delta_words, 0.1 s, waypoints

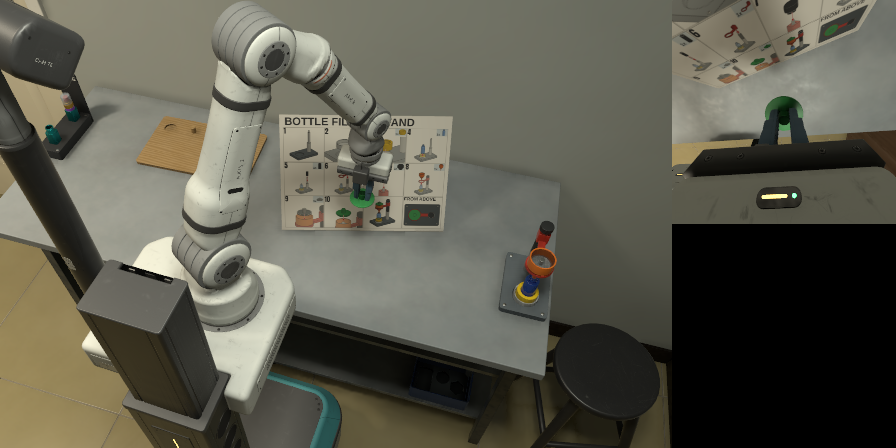R 67 1026 902, -1 100 1, 96 1 -28, 15. Base. Camera 1246, 1 78 62, 100 -1 0

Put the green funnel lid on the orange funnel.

R right 96 up 3 near 34 cw 1 close 6 B501500500
